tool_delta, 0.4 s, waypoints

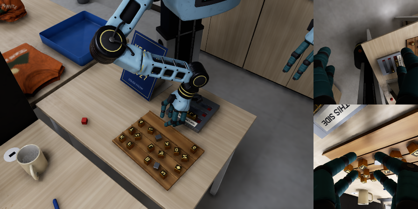R 45 762 605, -39 91 -13, 34 1 -94, 29, tips 18 -23 131, 19 22 131, -19 22 131, -19 -22 131. L 442 475 580, 0 100 0, -88 0 -48, 112, tips 19 66 131, 19 -66 131, -19 -66 131, -19 66 131. Base. Camera 836, 0 75 67, 100 0 0

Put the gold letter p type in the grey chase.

R441592528462499419501t500500500i500500500m500500500r500501500 L500500500 B500500500
